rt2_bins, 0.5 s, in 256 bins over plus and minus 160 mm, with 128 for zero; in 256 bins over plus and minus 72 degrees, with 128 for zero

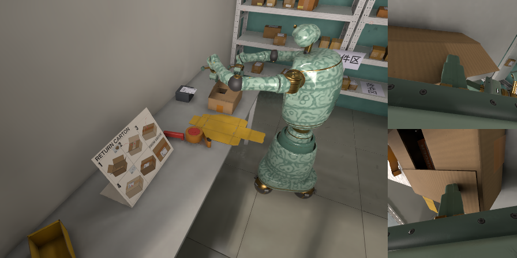R 530 98 879, -15 63 -76, 17 -75 -64, 0. L 622 207 932, 11 -45 -89, 18 -87 46, 0. Base. Camera -189 1520 1725, 48 -61 -63, -79 -62 0

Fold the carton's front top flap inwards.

0 128 128 128 128 128 128 255 91 120 97 116 125 128 252 128 128 128
